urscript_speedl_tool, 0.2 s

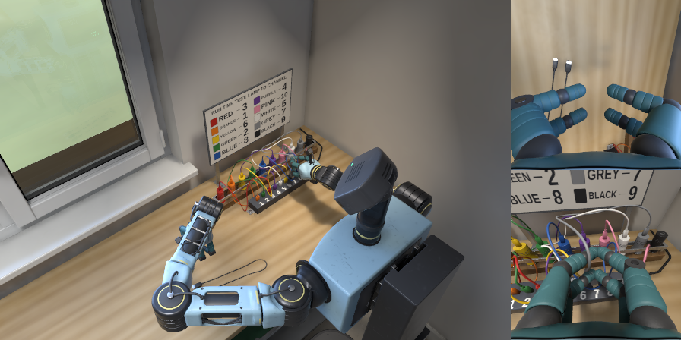R 137 1160 1212, -52 38 77, 83 1 55, 0, tips 19 -2 132, 19 8 132, -19 4 129, -19 -7 131. L -217 1141 803, -32 94 8, -59 -26 76, 23, tips 19 20 110, 19 -19 110, -19 -19 110, -19 19 109. Base. Camera 1294, -1 70 71, 100 2 0

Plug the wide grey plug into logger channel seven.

speedl(in_tool([0.072, -0.006, -0.080, 0.19, -0.05, -0.11]), a=5) # right
rq_move(254) # right
set_thumb([0.000, -0.020, 0.015]) # right
set_index([0.000, 0.030, 0.020]) # right
set_middle([0.000, 0.035, 0.015]) # right
set_ring([0.000, -0.030, 0.020]) # right
speedl(in_tool([-0.208, 0.092, -0.030, -1.01, -0.16, -0.84]), a=5) # left
rq_move(202) # left
set_thumb([0.000, 0.000, 0.000]) # left
set_index([0.000, 0.000, 0.000]) # left
set_middle([0.000, 0.000, 0.000]) # left
set_ring([0.000, 0.000, 0.000]) # left
set_base([0.000, 0.000, 0.00])
